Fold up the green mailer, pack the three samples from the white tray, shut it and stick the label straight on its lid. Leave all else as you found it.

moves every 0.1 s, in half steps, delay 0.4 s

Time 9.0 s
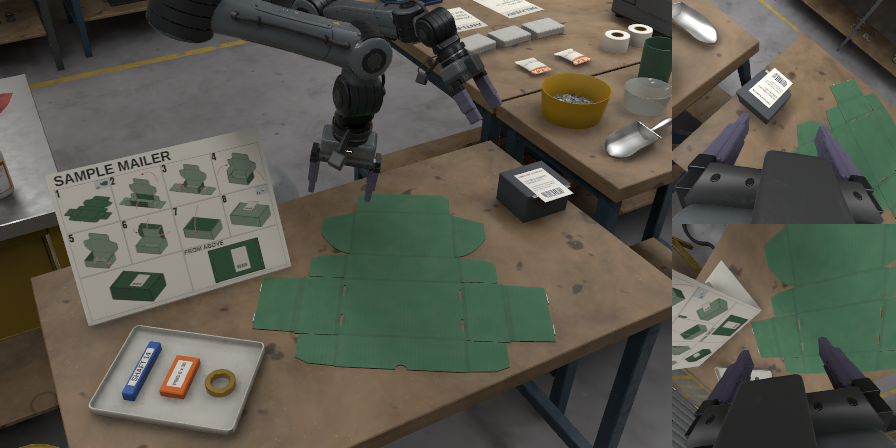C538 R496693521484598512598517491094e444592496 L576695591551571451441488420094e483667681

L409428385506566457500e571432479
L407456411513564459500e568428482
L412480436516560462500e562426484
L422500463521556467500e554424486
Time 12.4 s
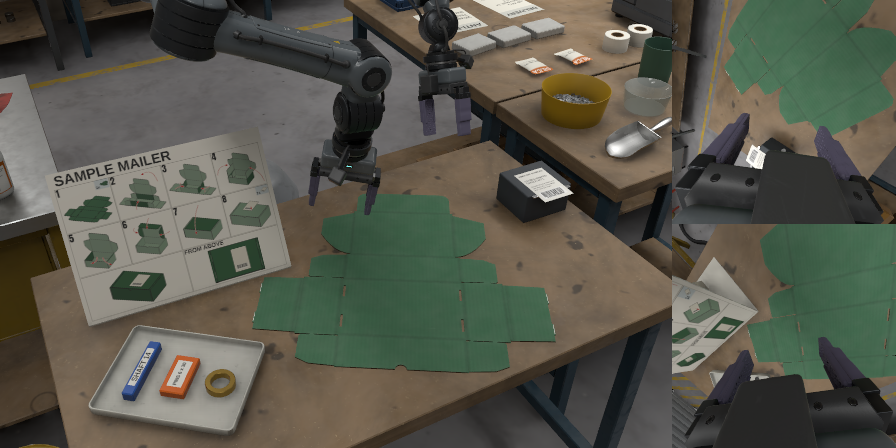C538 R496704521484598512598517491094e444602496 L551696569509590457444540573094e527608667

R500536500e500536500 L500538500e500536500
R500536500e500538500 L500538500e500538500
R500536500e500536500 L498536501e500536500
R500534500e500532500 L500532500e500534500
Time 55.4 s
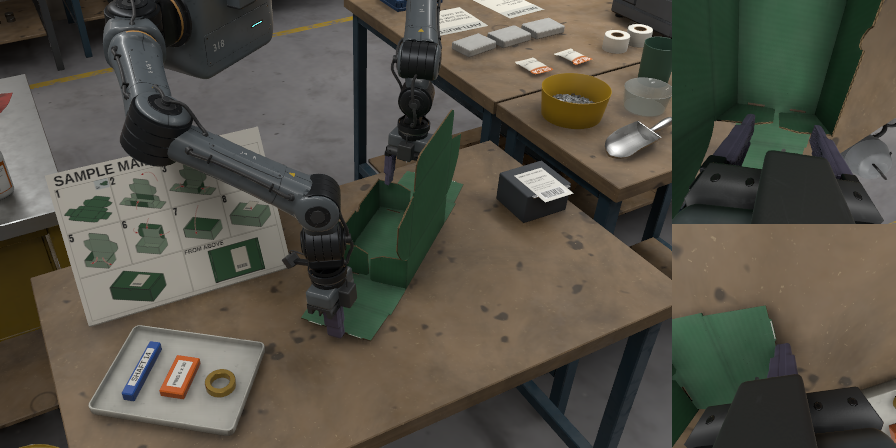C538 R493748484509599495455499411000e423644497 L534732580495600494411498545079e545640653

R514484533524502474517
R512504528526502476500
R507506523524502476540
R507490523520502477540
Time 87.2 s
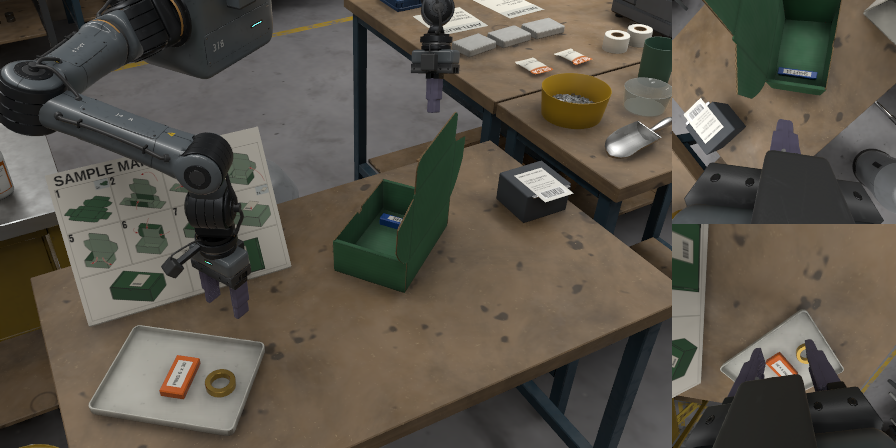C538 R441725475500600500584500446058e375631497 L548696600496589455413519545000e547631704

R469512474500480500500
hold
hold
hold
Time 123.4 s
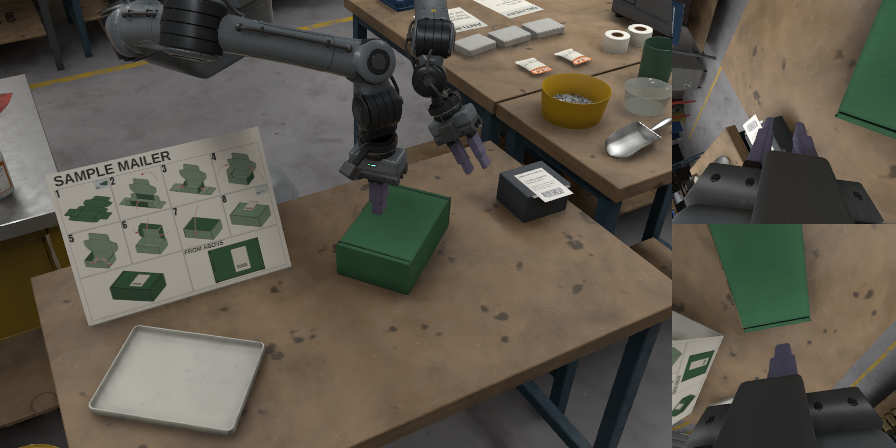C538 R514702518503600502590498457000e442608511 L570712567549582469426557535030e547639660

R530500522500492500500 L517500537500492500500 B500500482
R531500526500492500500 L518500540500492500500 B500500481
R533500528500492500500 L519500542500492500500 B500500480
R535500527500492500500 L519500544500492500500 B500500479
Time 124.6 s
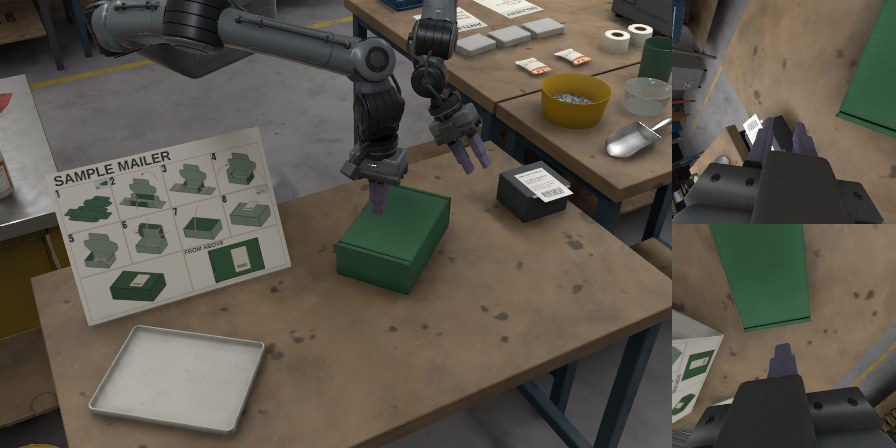C538 R514702519503600502590498457000e441609523 L570712567549582469426558535030e557638657

R530500524500494500500 L518500539500492500500 B500500481
R528500523500494500500 L517500537500494500500 B500500482
R525500520500494500500 L514500531500494500500 B500500484
R522500517500494500500 L512500528500494500500 B500500486
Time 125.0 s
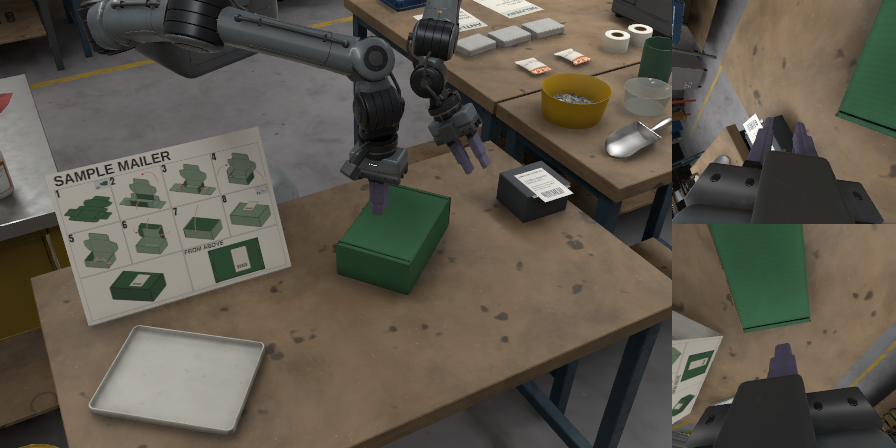C538 R514702519503600502590498457000e441610528 L570712567549582469426558534030e560638656

R519500515500494500500 L511500524500494500500 B500500488
R517500514500496500500 L508500521e503492516 B500500490
R512500511 L507500517500498500500 B500500492
R508500506500498500500 L506500513 B500500495
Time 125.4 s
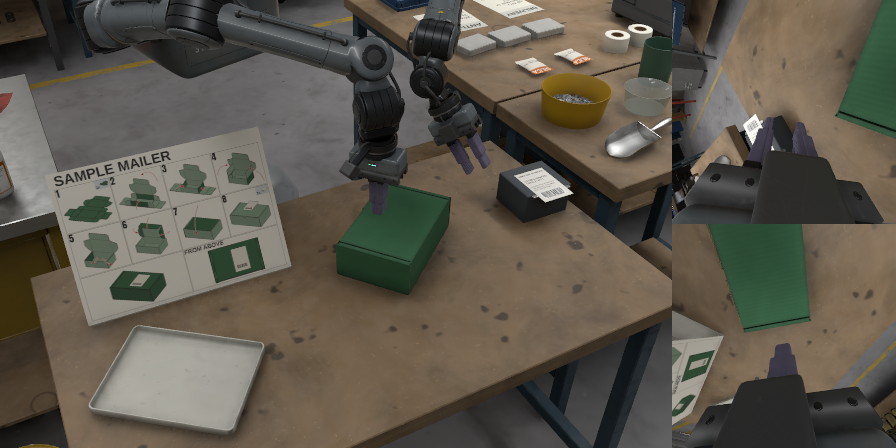C538 R514702518503600502590498457000e441611531 L570712567549582469426558535030e561638655

R505500503 L504500505500498500500 B500500497
hold
hold
hold
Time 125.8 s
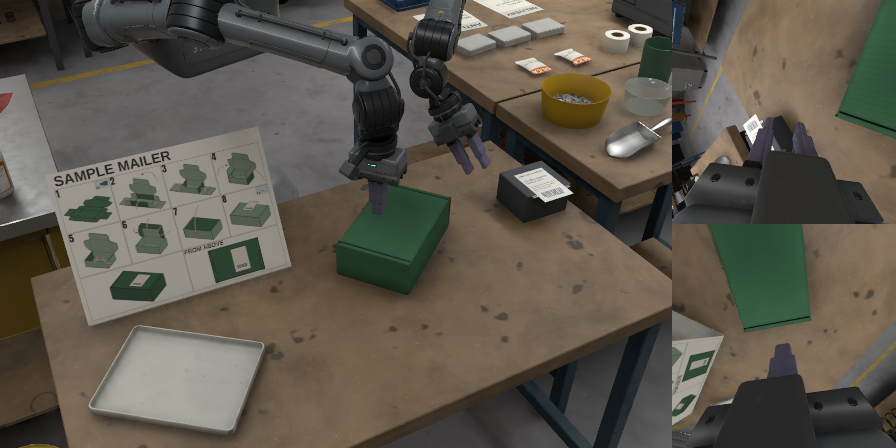C538 R514702518503600502590498457000e441612534 L570712567549581469426558535030e562637655

hold
L504494486498500499500
L514480462490498495500
L527464436482496489500e496516478
L537448414477494486500e495526470
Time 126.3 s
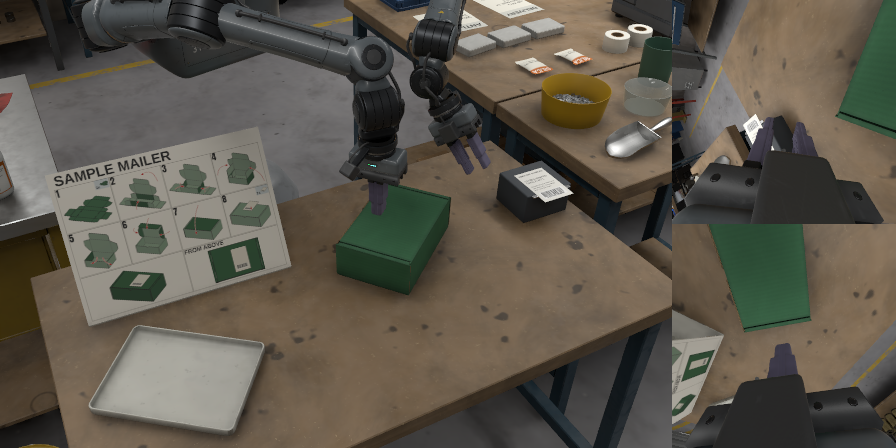C538 R514702518503600502590498457000e441612534 L570712567549581469426558534030e563637654

L546436401472490483500e490526459
L555424396469484480500e490530453
L565418403467478481500e481534449
L575422421468468484500e478542448
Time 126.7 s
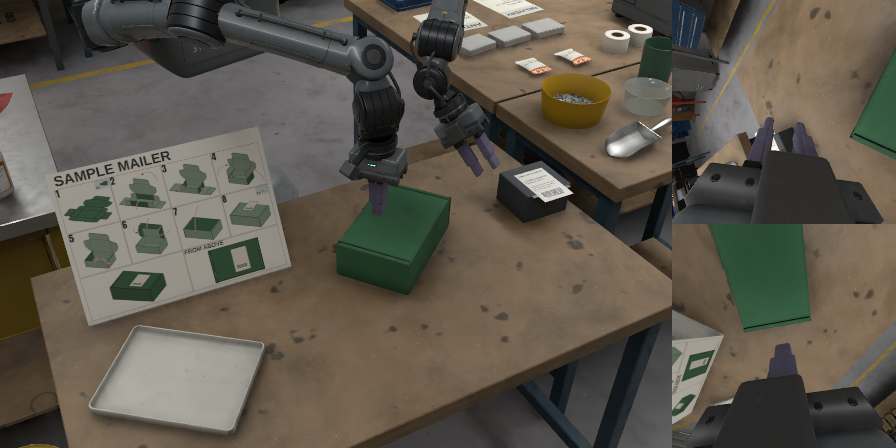C538 R514702518503600502590498457000e441612534 L575705553555574461429566525030e562640649

L581440449473460487500e472550448
L582466480481452493500e470552448
L579500512490446501500e464552450
L566536541500442508500e462556455
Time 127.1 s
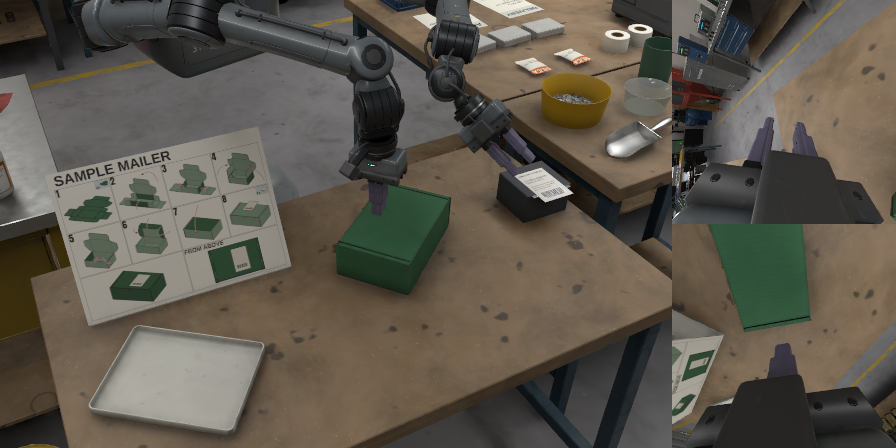C538 R514702518503600502590498457000e441612534 L587689534569558456436577501030e559645641

L548572563509442516500e459556460
L525598576516446525500e461552466
L501608581521452529500e460548472
L482608579523460529500e464540477
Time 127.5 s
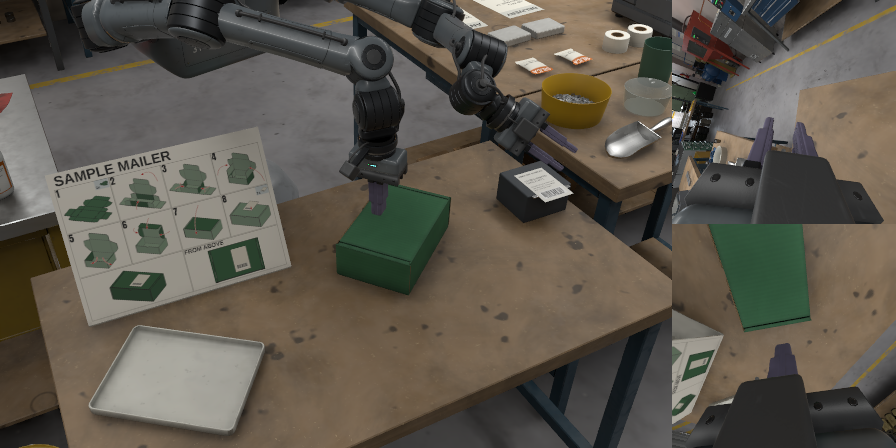C538 R514702518503600502590498457000e441612534 L606687533583554485444576466030e550659626

L469600570523466527500e467532481
L467580556519474523500e473526485
L472554538516484518500e483518491
L483528520509492510500e490508495
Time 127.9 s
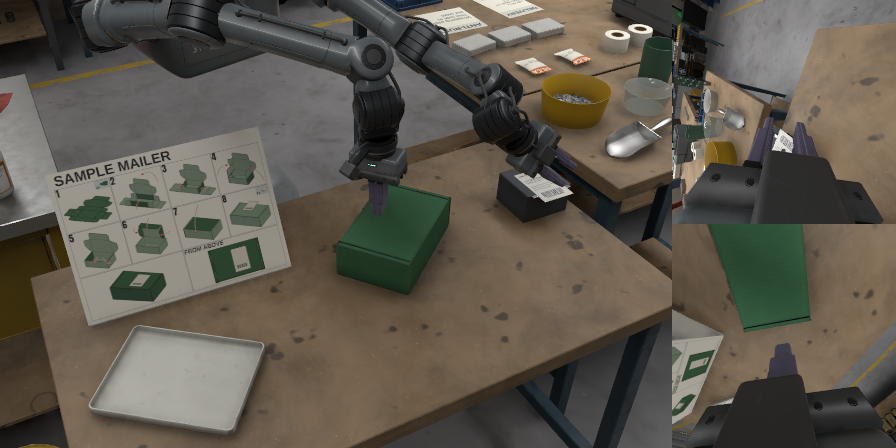C538 R514702518503600502590498457000e441612534 L608709550568570522443570457030e541670620

L493508506
hold
hold
L514518511
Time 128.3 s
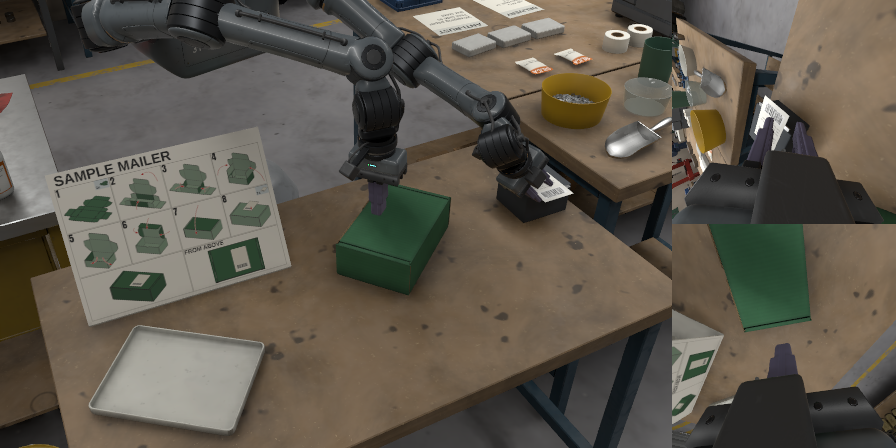C538 R514702518503600502590498457000e441612534 L602722559554574539440567457030e537674618

L525536522
L526540526
L520534519
L517528516
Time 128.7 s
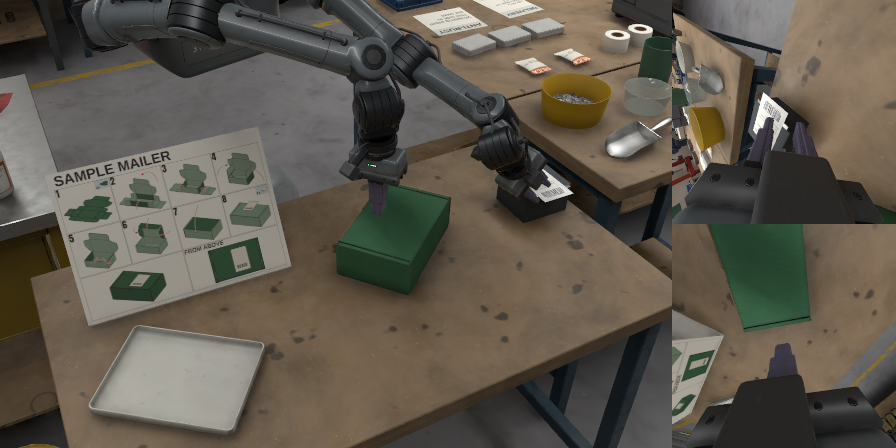C538 R514702518503600502590498457000e441612534 L603724560554574539440567456030e537674618

L516522512
L510512505
hold
hold
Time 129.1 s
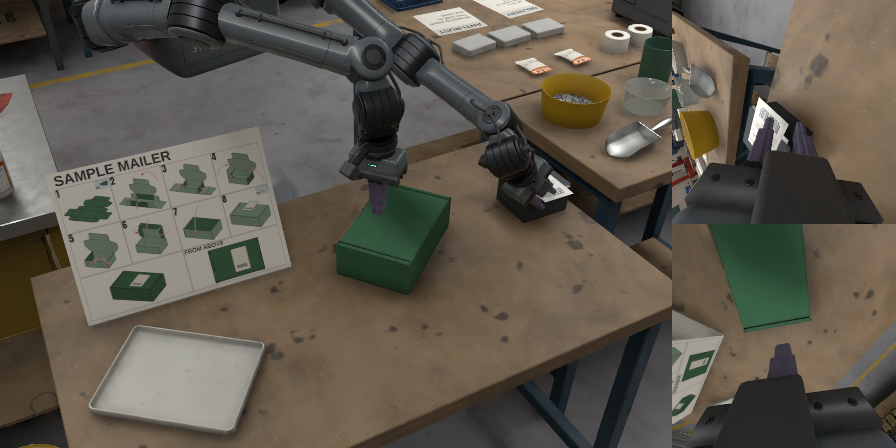C538 R514702518503600502590498457000e441612534 L608732565554574540440567457030e538674620

L498500501500500500470
hold
hold
hold
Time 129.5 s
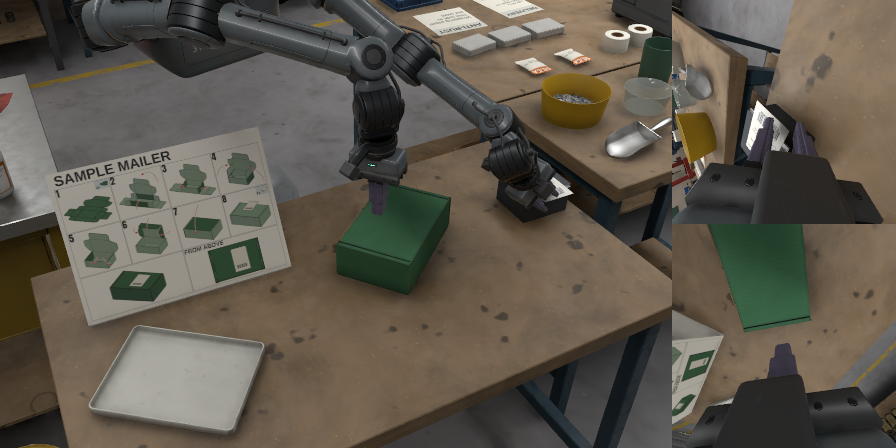C538 R514702518503600502590498457000e441612534 L609733565554574539440567456030e538674620

hold
hold
hold
hold
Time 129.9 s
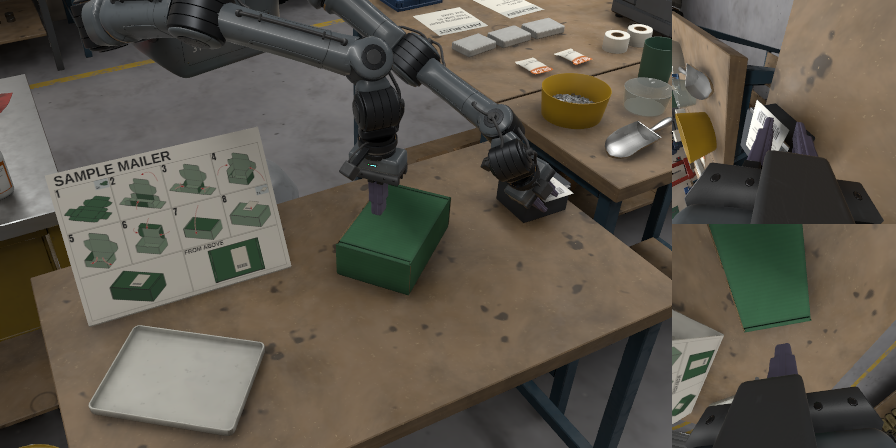C538 R514702518503600502590498457000e441612534 L609733566554574539440567456019e539674620

L501506502
L499494504
L497482509
L495476512
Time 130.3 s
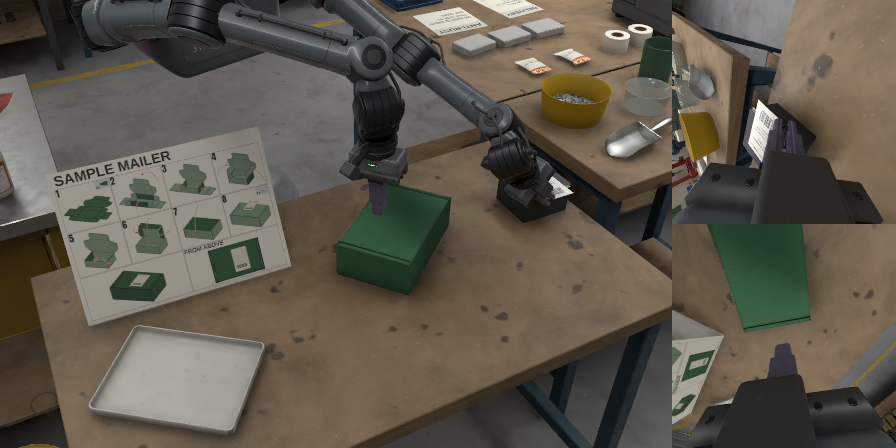C538 R514702518503600502590498457000e441612534 L609732565555573540440568458006e538674620

L491474511
L488464510499498502500
L491454511
L498438509
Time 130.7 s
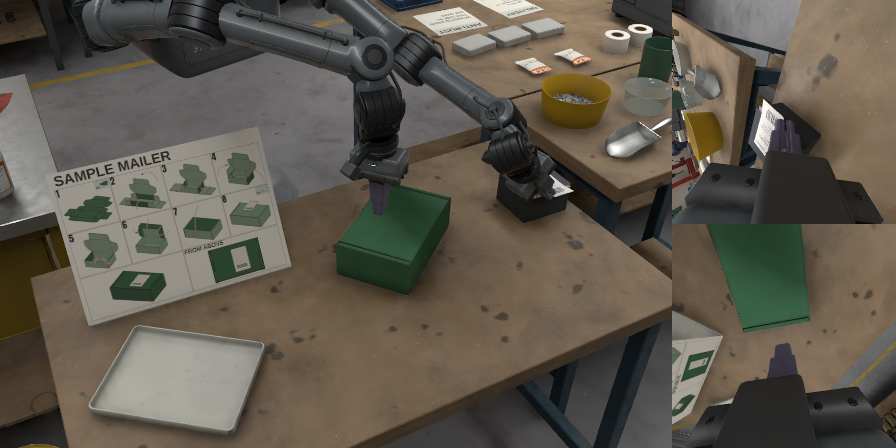C538 R515702518503600502590498457000e441612534 L609727567555574539440568457000e540676623

L500434508
L498436507
L496444507
L497466505
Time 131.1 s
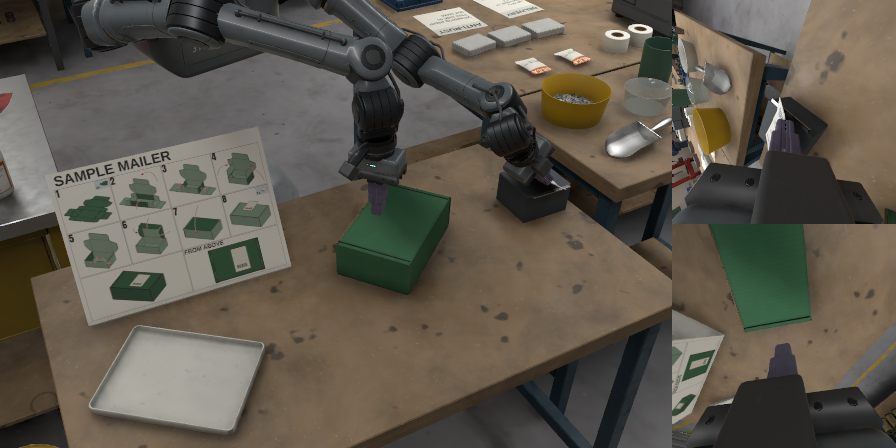C538 R514702518503600502590498457000e441612534 L607717569554574539440567457000e540678626

hold
L500500500
hold
L497500497500502500500
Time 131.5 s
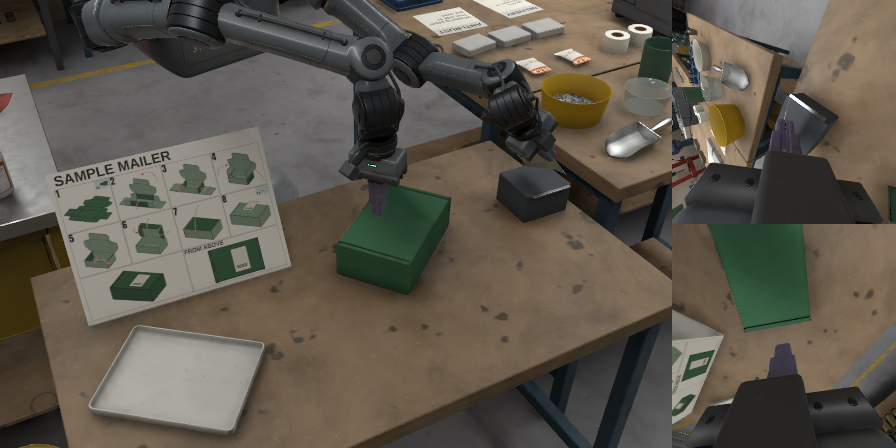C538 R514702518503600502590498457000e441612534 L607706570554575539440567456000e540678626

L479500494499518498500e486528510
L473500493499524496500e484538515
L483504499499512498500
hold
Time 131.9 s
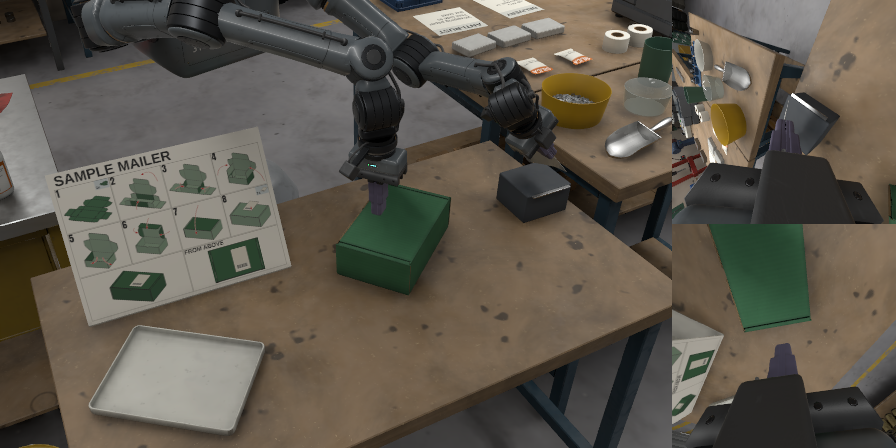C538 R514702518503600502590498457000e441612534 L607705570554574539439567457000e540678626

hold
hold
L501500498498522499500
L502500493497544497500
